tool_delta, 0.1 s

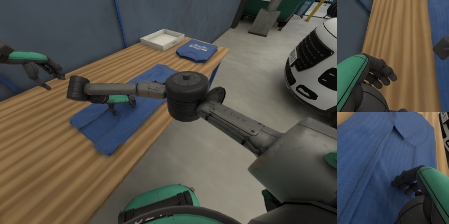R -207 432 360, 0 100 1, 67 -1 75, 80, tips 15 1 126, 21 95 127, 4 97 125, -13 93 122, -28 92 108. L -433 288 366, 0 100 0, -18 0 -98, 50, tips 15 -15 124, 21 -79 126, 4 -80 125, -13 -80 121, -28 -82 109. Base. Head -15 42. Camera 448, 3 78 62, 100 -4 0

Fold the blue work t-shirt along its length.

R500500504501500500467t501524500i500489501m500493500r500499500l499502499 L500500501500500500501t500500500i500500500m500501500r500500500l500500500 B500500500
